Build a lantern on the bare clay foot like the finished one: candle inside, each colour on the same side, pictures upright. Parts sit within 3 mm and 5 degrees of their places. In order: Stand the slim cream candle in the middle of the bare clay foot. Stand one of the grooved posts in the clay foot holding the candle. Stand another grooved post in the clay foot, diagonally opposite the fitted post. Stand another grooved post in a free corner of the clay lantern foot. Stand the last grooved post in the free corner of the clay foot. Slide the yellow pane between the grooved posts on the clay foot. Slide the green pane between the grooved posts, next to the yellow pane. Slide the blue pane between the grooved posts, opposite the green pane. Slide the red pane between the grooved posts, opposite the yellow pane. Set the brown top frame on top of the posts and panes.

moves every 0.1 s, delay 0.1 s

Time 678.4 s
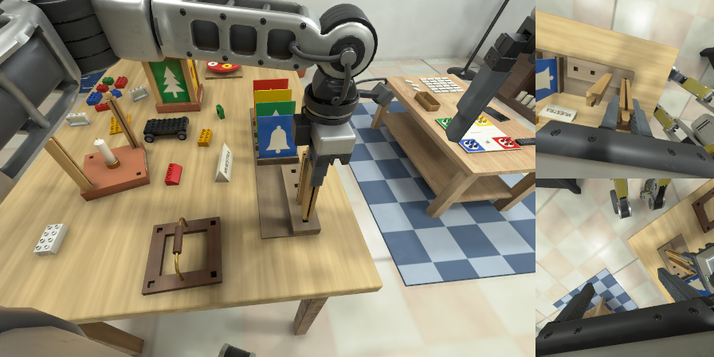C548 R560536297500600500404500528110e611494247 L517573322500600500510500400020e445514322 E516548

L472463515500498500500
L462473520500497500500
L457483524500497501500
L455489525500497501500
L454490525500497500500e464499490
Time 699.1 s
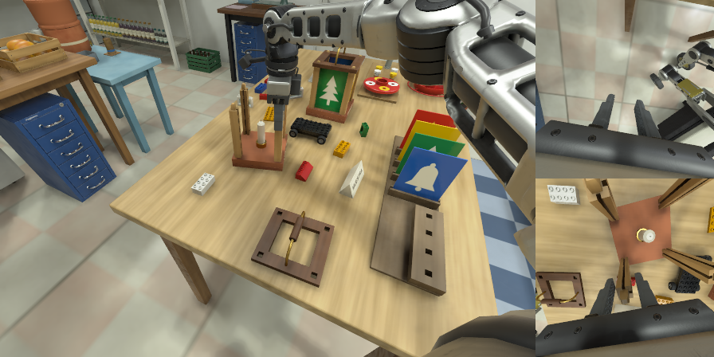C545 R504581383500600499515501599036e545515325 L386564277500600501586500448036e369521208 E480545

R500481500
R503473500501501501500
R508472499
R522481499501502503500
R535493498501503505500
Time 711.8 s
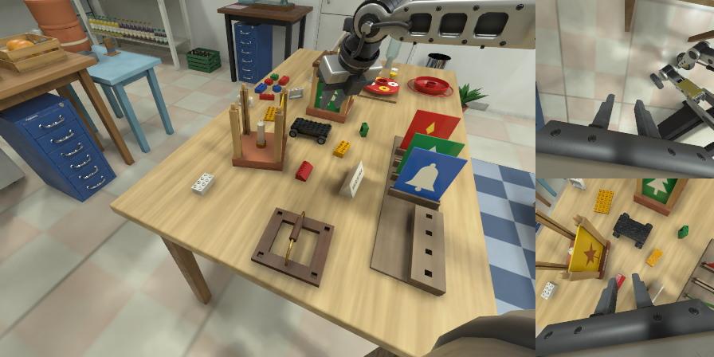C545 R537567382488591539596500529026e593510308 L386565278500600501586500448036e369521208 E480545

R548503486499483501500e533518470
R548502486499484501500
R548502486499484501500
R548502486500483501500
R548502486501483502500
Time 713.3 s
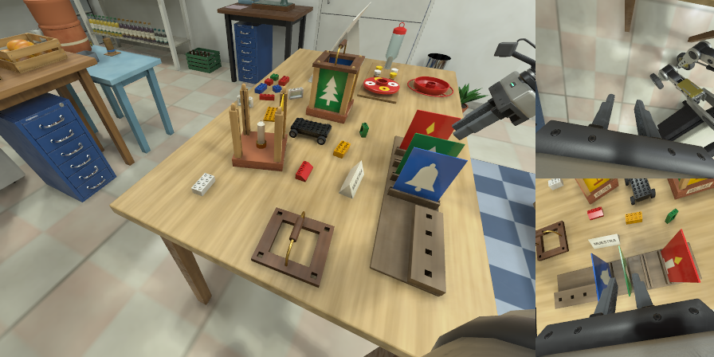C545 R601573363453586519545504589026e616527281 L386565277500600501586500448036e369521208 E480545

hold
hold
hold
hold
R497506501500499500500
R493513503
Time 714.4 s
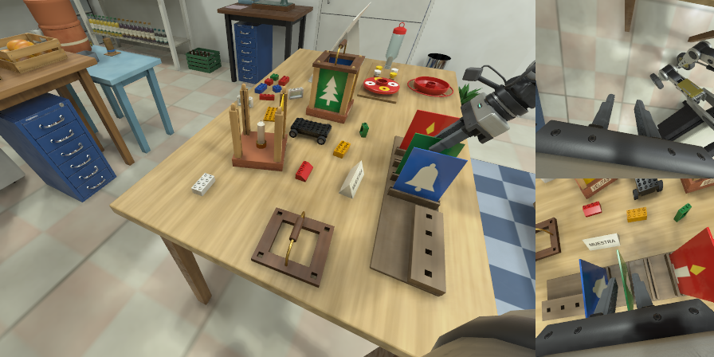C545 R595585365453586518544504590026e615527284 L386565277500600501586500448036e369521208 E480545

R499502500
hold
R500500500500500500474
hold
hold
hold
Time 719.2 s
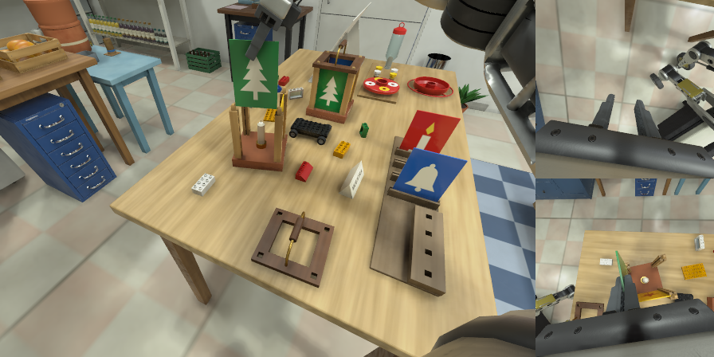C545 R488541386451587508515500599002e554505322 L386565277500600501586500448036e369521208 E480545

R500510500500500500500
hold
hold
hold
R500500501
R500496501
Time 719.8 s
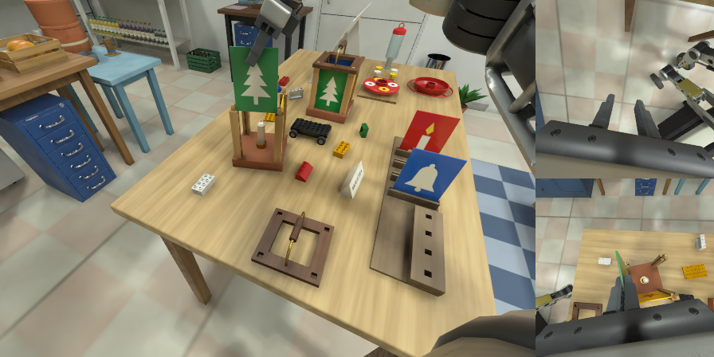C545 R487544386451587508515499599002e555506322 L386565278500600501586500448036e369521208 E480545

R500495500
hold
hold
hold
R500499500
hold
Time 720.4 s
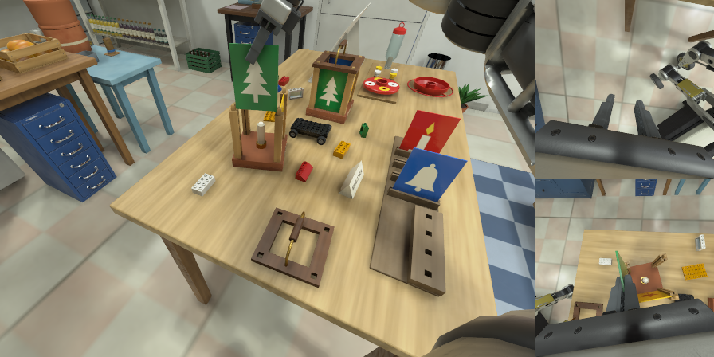C545 R487542386451587508515500599002e554505322 L386565277500600501586500448036e369521208 E480545

hold
hold
R500503500
R500505500500501501500
R500507500
R500506500
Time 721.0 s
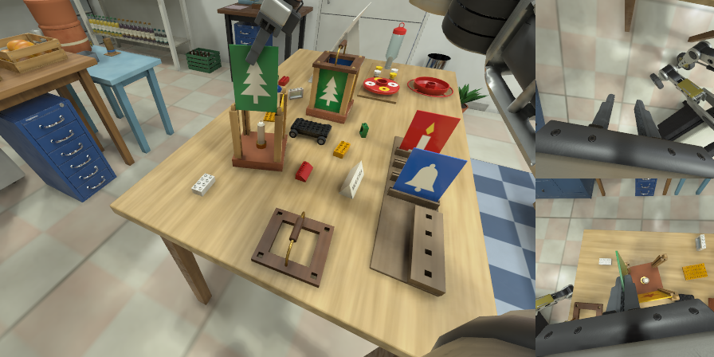C545 R487543386451587508515500599002e555506322 L386565278500600501586500448036e369521208 E480545

hold
R500501500
hold
hold
R500509500
R500519499
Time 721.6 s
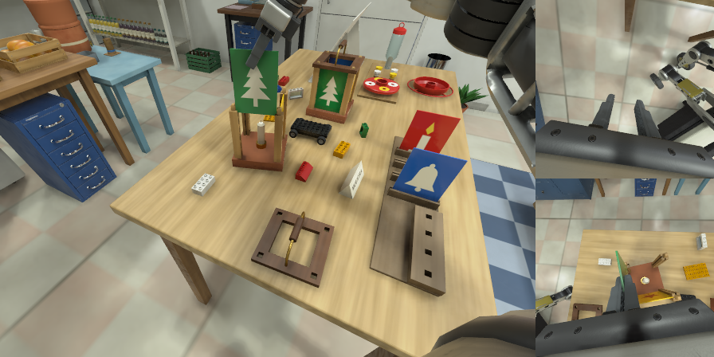C545 R487545386450586508516500599002e556507322 L386565277500600501586500448036e369521208 E480545

R500529500
R501534500
R500536500e503513503
R500536500e501512503
R500537500
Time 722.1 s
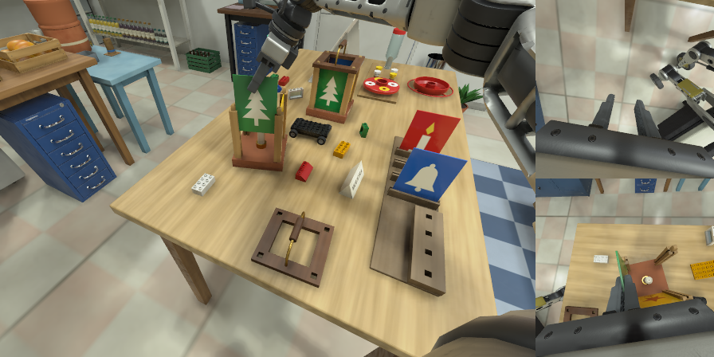C545 R487560386450586508516500599002e558513324 L386565277500600501586500448036e369521208 E480545

R501537500
R501532500
R500525500
R500517500
R500511500
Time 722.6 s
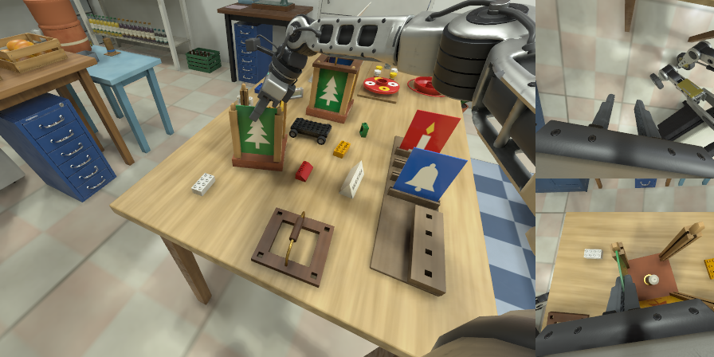C545 R487578386450586508516500599002e559521325 L386565277500600501586500448036e369521208 E480545

R500505500
hold
hold
R500502500499500500524
hold
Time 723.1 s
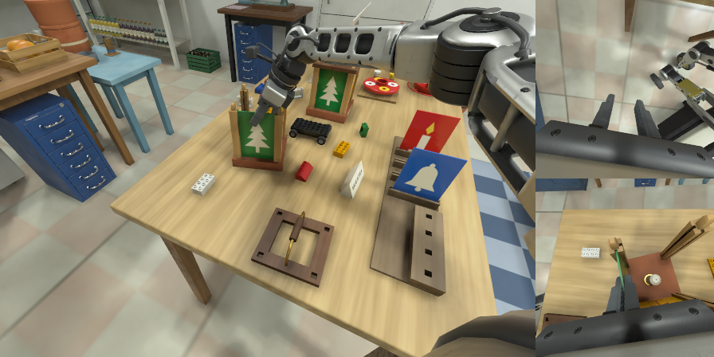C545 R487581386450586508516500599002e558522325 L386565278500600501586500448036e369521208 E480545

hold
hold
R500500499
hold
hold
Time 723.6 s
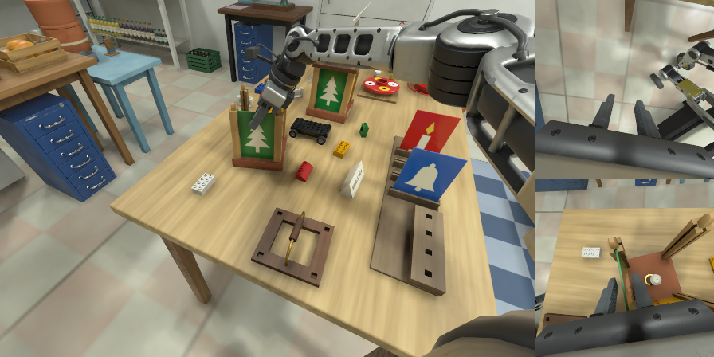C545 R487581386450586508516501599026e558522325 L386565277500600501586500448036e369521208 E480545

hold
R505492500
R510483499
R515474498
R519469496500500499500
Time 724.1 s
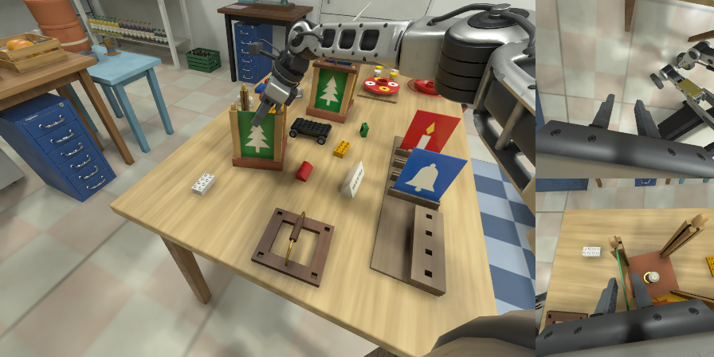C545 R490578385450586508516500599026e560520324 L386565278500600501586500448036e369521208 E480545

R529470492499501497500
R540476487497502495500
R548483484496503494500
R551490483496504493500e534487483
R552495482496504492500
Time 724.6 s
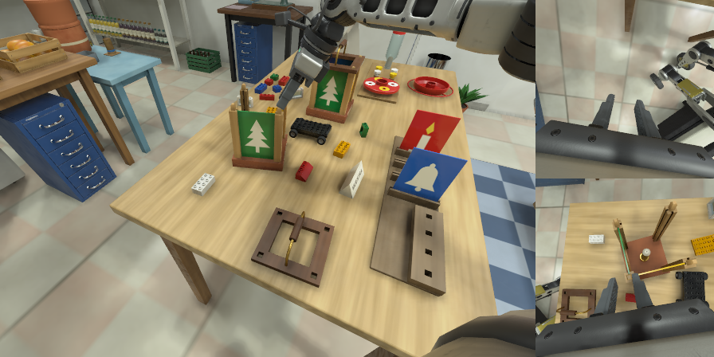C545 R507564380456589507519502598026e575512319 L386565278500600501586500448036e369521208 E480545

R552496481496504492500
R552497482496504492500
R553499482496504492500
R553501482496504492500
R552502482496504492500
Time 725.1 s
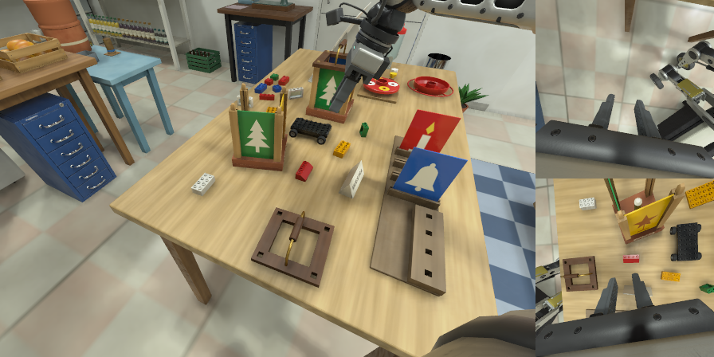C545 R533562371468595504527505596026e593510308 L386564277500600501586500448036e369521208 E480545

R552503482497504491500
R552504482497505491500e522505478
R553506481497505492500
R552507481497504492500
R552509482497504492500
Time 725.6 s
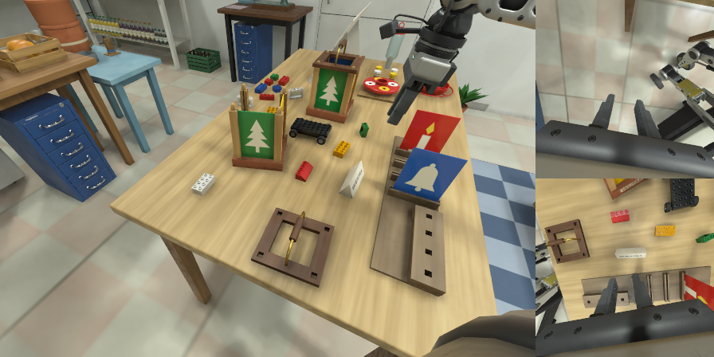C545 R565564360484599500537506593026e606514296 L386565278500600501586500448036e369521208 E480545

R550509484497504492500
R541511486498504493500
R530514489499503494500
R516516494
R505517498
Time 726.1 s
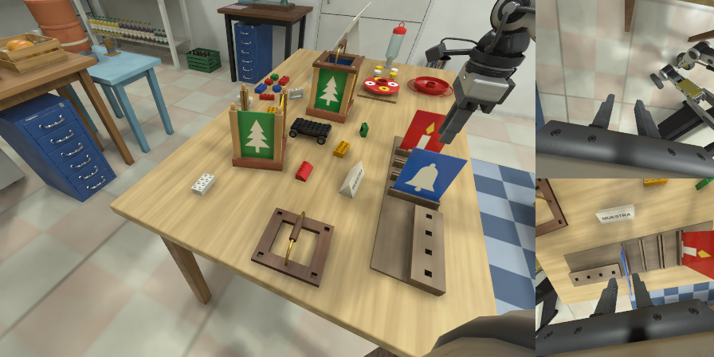C545 R587569352496600497543505590026e614523286 L386565277500600501586500448036e369521208 E480545

R500511500
R499504500
hold
hold
hold
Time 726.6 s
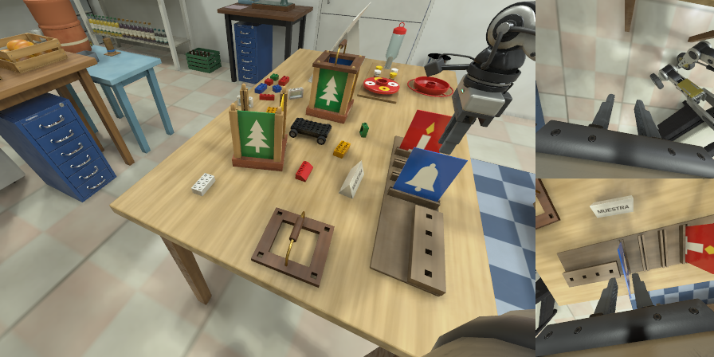C545 R590574351498600497544504590026e614524285 L386565277500600501586500448036e369521208 E480545

R500507500
R500515500
R500522499499500500500
R499525499
R499521499
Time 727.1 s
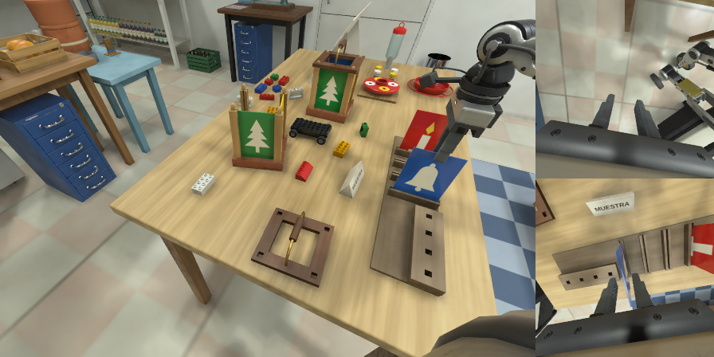C545 R590582351498600496544505590026e614524285 L386565277500600501586500448036e369521208 E480545

R500514499
R500506500
R500502500
hold
R500500500500500500474
hold
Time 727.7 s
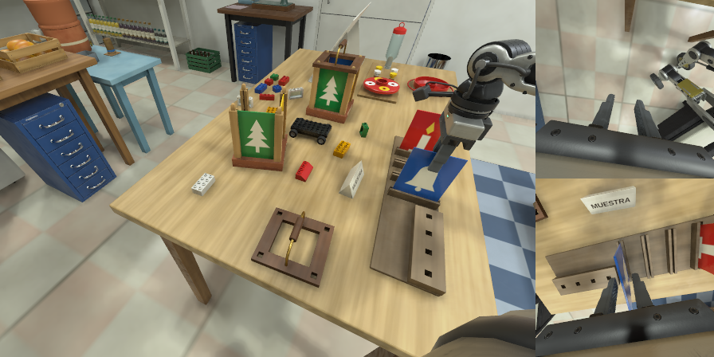C545 R590587351498600496544505590026e614525285 L386565277500600501586500448036e369521208 E480545

hold
hold
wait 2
R500491500
R500482500
R499474500
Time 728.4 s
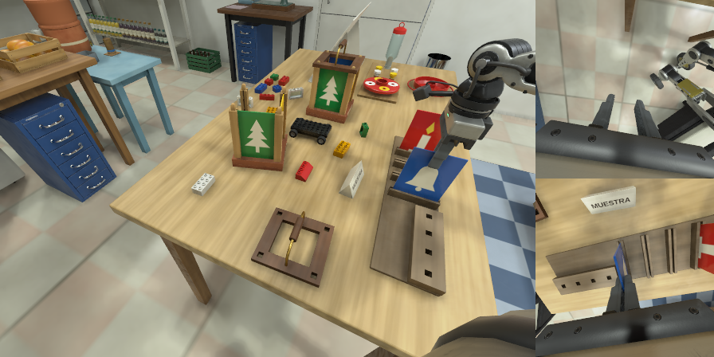C545 R590586350498600496544505590002e614525285 L386565277500600501586500448036e369521208 E480545

R499468501
R499459506500501500500
R499453511501502499500
R499452518501503499500
R498454523501504499500
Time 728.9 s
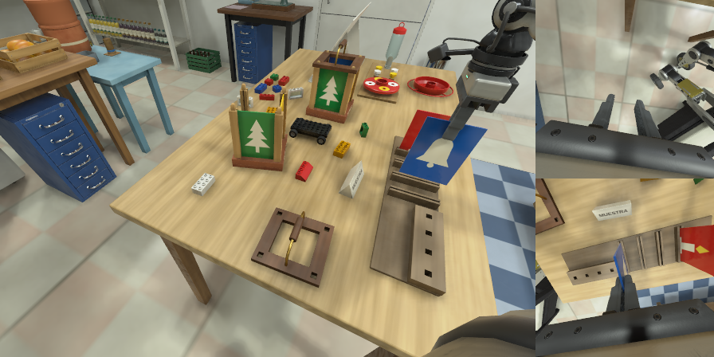C545 R589566353498600497545504589002e613522287 L386565277500600501586500448036e369521208 E480545

R497457528501504499500
R497458531501505499500
R497459532501505499500
R497461532502505499500
R498467527502504499500
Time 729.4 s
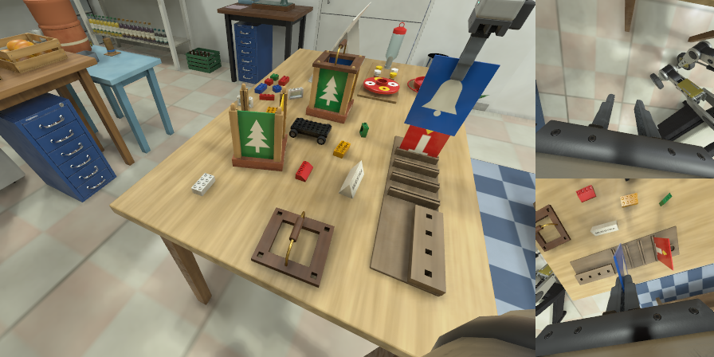C545 R588542368499600498553502585002e600508301 L386565277500600501586500448036e369521208 E480545

R499474521502503499500
R500488514501502499500
R500501508
R501504504500501500500
hold
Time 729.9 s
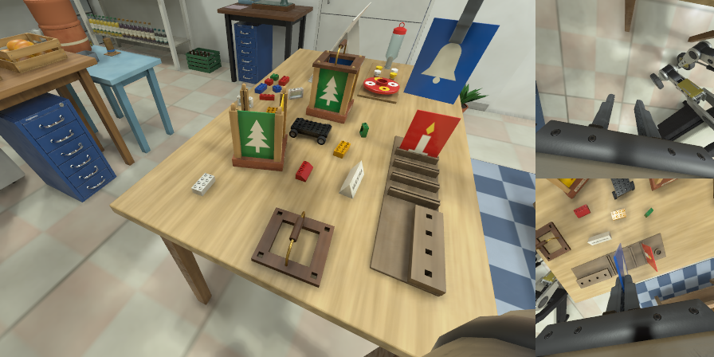C545 R587532378500600500557500582002e585501310 L386565277500600501586500448036e369521208 E480545

hold
B499500501
B492500511
R500500499 B479499528
R499499498 B469499542
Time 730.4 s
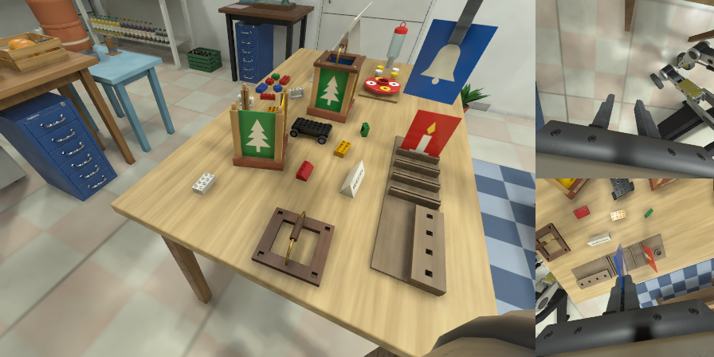C545 R587532378500600500557501582002e585501310 L386565277500600500586500448036e369521207 E480545

R499498498 L500499496 B467499544
B475499533
L500500502 B489500516
R501502502500500500500 B506500512
R501501501 L500501503 B520500524
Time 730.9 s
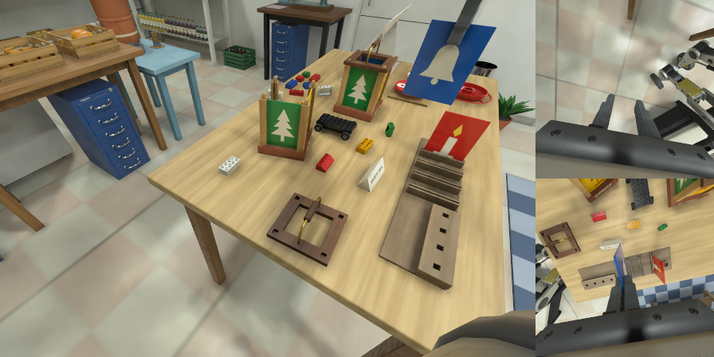C545 R587532379500600500557500582002e585502311 L386564277500600501586500448036e369521208 E480545

R498500502 L499502501 B531501542
B539502555
R497500501 L498501500 B544503562
B545503564
B542502560
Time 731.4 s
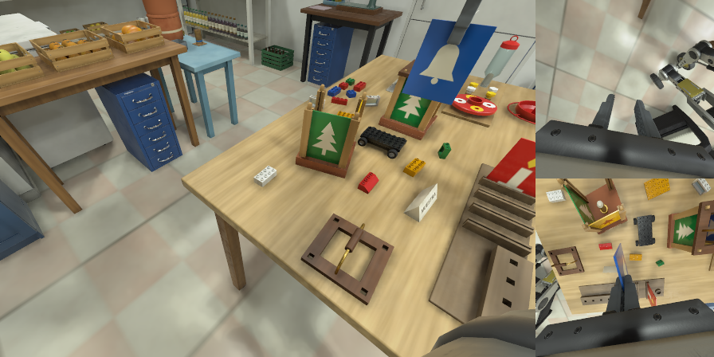C545 R587532379500600500557500582002e585501311 L386565277500600501586500448036e369521207 E480545

L500500499 B535501550
B524501535
L501499499 B511501517
R502499498 L501499499
R503499497 L502499500
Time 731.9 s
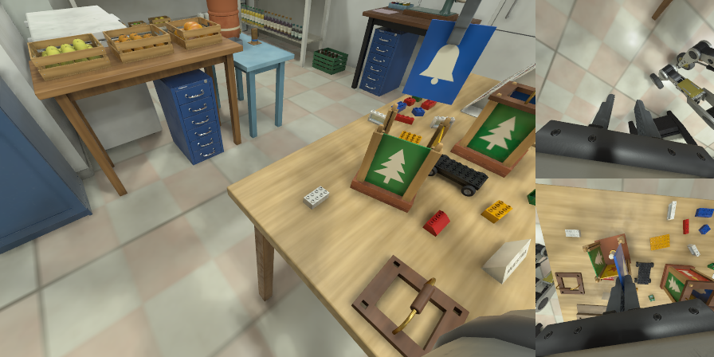C545 R587532378500600500557500582002e585501310 L386565277501600500586500448036e370521207 E480545

hold
hold
L499500500
hold
hold
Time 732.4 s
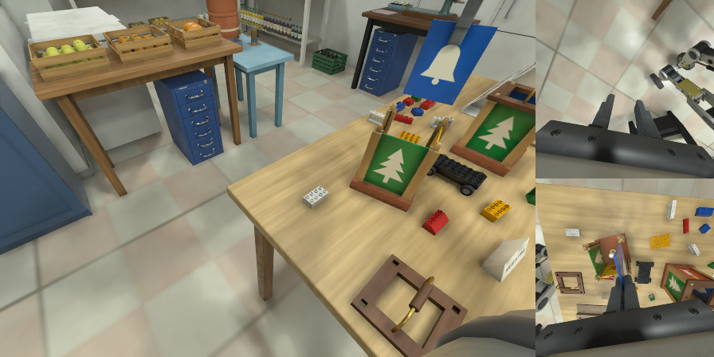C545 R587532378500600500557500582002e586502310 L386565278500600501586500448036e369521208 E480545

hold
R500495500
R500492500
R500500501
R500511502
R501514501
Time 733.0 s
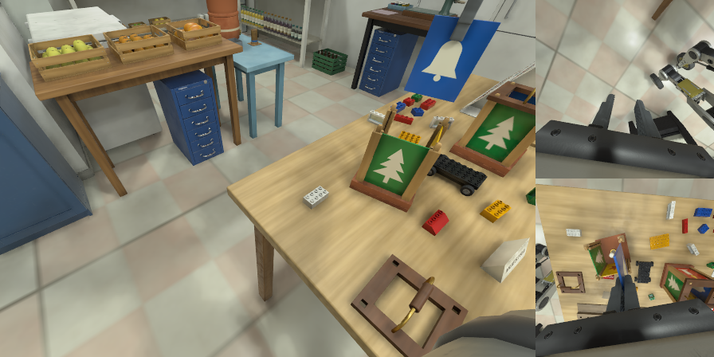C545 R587531378500600500557500582002e584501311 L386565278500600501586500448036e369521208 E480545

R501511500
R500508500
R499507500
R500504500
hold
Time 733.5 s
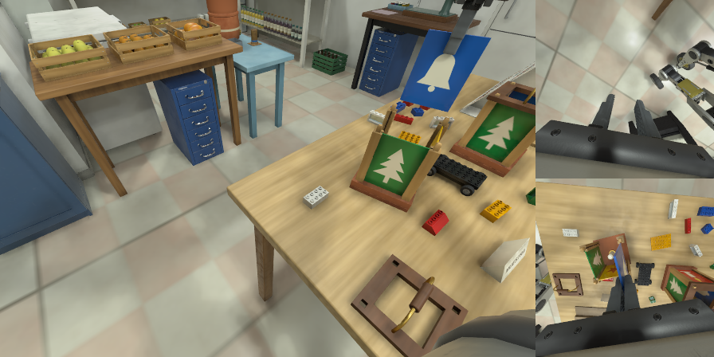C545 R587537379500600500557500582002e587504310 L386565278500600501586500448036e369521208 E480545

hold
hold
hold
R500505500
R500511500
R500514500
